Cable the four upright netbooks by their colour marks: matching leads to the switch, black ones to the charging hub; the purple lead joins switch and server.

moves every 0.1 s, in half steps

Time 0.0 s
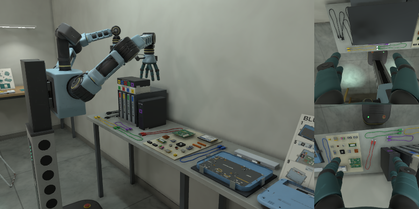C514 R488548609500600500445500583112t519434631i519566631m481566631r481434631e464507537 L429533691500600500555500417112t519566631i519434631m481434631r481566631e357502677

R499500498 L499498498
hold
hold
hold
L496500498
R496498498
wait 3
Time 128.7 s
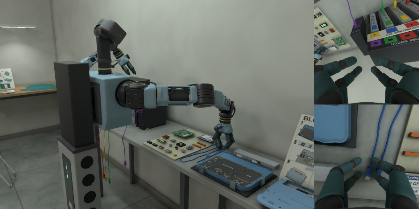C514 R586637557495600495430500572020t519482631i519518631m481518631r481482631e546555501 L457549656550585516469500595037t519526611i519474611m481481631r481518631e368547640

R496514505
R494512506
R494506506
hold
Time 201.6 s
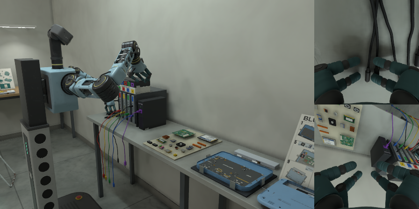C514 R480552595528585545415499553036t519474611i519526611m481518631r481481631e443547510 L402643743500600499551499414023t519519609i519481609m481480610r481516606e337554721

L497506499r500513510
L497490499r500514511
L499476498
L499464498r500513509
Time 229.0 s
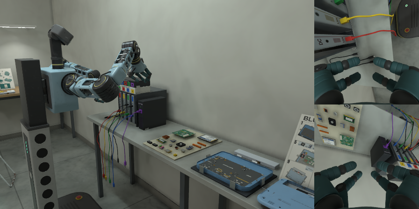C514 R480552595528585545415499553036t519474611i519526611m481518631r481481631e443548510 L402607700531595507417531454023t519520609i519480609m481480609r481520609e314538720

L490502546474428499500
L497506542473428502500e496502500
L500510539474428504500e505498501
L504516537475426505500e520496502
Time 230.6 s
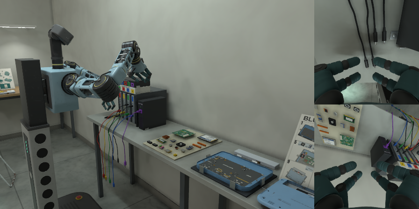C514 R480552595528585545415499553036t519474611i519526611m481518631r481481631e443548510 L404629719503600500565498424023t519520609i519480609m481480609r481520609e332544722

L495554503500472504500
L496542500
L497522499
hold
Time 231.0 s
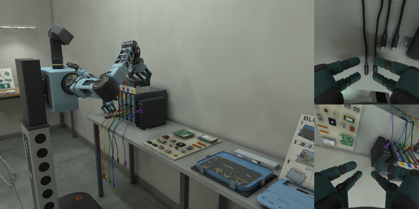C514 R480552595528585545415499553036t519474611i519526611m481518631r481481631e443548510 L403637720500600500574500432023t519520609i519480609m481480609r481520609e334547722

hold
L497500499500500500500
hold
hold
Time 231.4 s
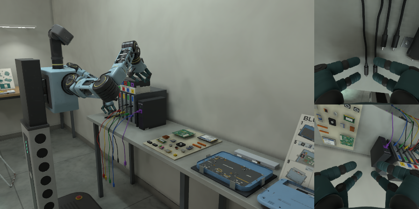C514 R480552595528585545415499553036t519474611i519526611m481518631r481481631e443548510 L403637719500600500574500432023t519520609i519480609m481480609r481520609e335547722

hold
hold
hold
hold
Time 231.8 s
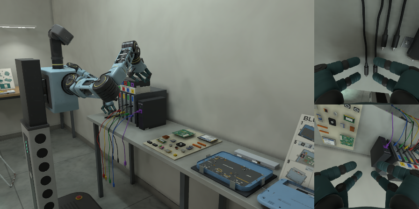C514 R480552595528585545415499553036t519474611i519526611m481518631r481481631e443548510 L403637719500600500574500432023t519520609i519480609m481480609r481520609e335548722

hold
hold
L492514502500498500500
L486528504
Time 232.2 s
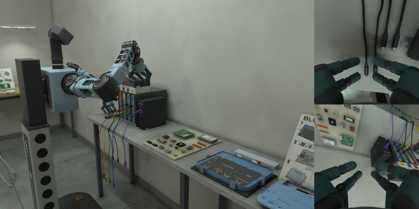C514 R480552595528585545415499553036t519474611i519526611m481518631r481481631e443548510 L403638720500600500574500432023t519520609i519480609m481480609r481520609e335548722

L488536503498498501500
L493532500
L501524495500498500500
L505518492
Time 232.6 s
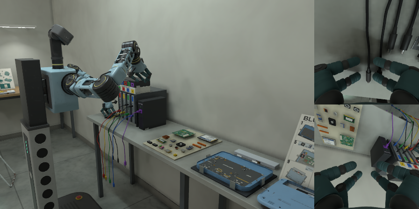C514 R480552595528585545415499553036t519474611i519526611m481518631r481481631e443548510 L402643720500600500574500433023t519520609i519480609m481480609r481520608e335550722

L504512495r500500501
L501510497
hold
Lr500502502
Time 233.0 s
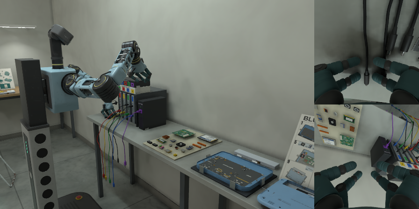C514 R480552595528585545415499553036t519474611i519526611m481518631r481481631e443548510 L403644719500600500575500434023t519519609i519480609m481480609r481519608e336551721

hold
Lr500502502
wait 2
L497506499r500502502
L497508499i500500501
Lt500501501
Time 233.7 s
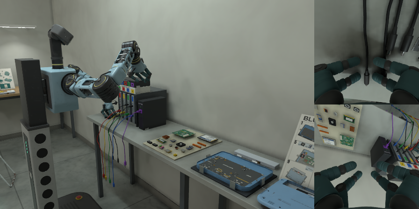C514 R480552595528585545415499553036t519474611i519526611m481518631r481481631e443548510 L402645719500600500575500434023t519519609i519480609m481481609r481519609e336551721

hold
Lm500500501r500503503
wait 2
Lt500495501i500505501m500505501r500496501
Lt500495500i500505500m500505500
Lt500495500i500505500m500505500r500495500
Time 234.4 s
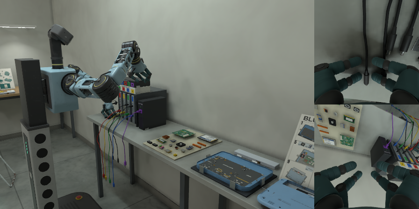C514 R480552595528585545415499553036t519474611i519526611m481518631r481481631e443547510 L403645719500600500575500434016t519516609i519484609m481484609r481517609e336551721

Lt500495500i500505500m500505500r500495500
Li500504501m500504501r500496501
Lt500496501i500504501m500504501r500496501
Lt500496501i500504501m500499501r500501501
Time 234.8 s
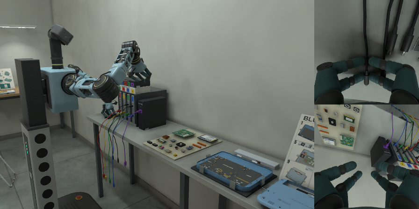C514 R480552595528585545415499553036t519474611i519526611m481518631r481481631e443547510 L402645719500600500575500434005t519510609i519489609m481488609r481512609e336551721

Lt500495500i500505500
Lt500495500i500505500
Lt500495500i500505500
Lt500499499i500503498m500503499r500497499
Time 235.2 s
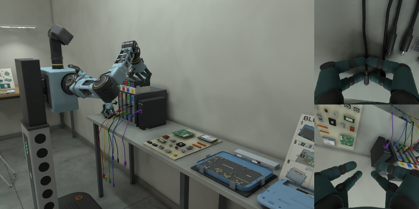C514 R480552595528585545415499553036t519474611i519526611m481518631r481481631e443547510 L403644719500600500575500434000t519506609i519492609m481487609r481513609e336551721

Lt500496496i500508494m500508495r500492495
Lt500493494i500512491m500513492r500488492
Lt500492494i500512490m500512491r500488492
hold
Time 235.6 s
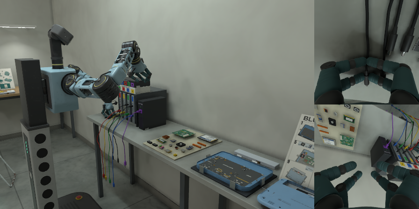C514 R480552595528585545415499553036t519474611i519526611m481518631r481481631e443547510 L403645719500600500575500434000t519506608i519493608m481489608r481511607e336551721

Li500511492m500511492
hold
hold
L498498501
L498492501
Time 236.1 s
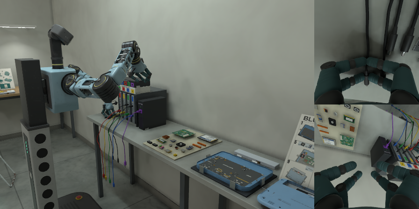C514 R480552595528585545415499553036t519474611i519526611m481518631r481481631e443548510 L403645719500600500575500434000t519506608i519493608m481489608r481510607e336551721

L498486501
L497480499
hold
hold
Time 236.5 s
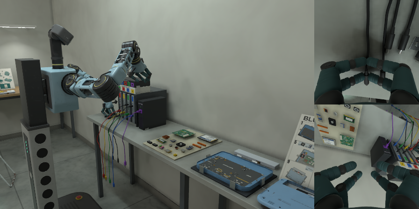C514 R480552595528585545415499553036t519474611i519526611m481518631r481481631e443548510 L402642719500600500575500434000t519506608i519493608m481489608r481510607e335550722

hold
hold
Lt500491493i500514489m500514490r500487490
Lt500486488i500520480m500520481r500481482
Lt500485486i500521477m500521478r500479479
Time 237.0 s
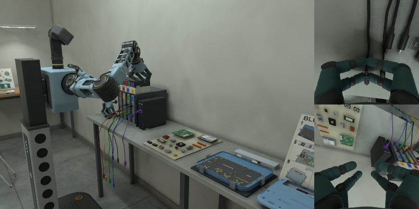C514 R480552595528585545415499553036t519474611i519526611m481518631r481481631e443548510 L402642719500600500575500434000t519506608i519494608m481490608r481510607e335550722

Lt500487488i500519481m500519482r500481483
Lt500488490i500517484m500517485r500484486
Lr500484485
Lt500488489i500518483m500517485r500483485
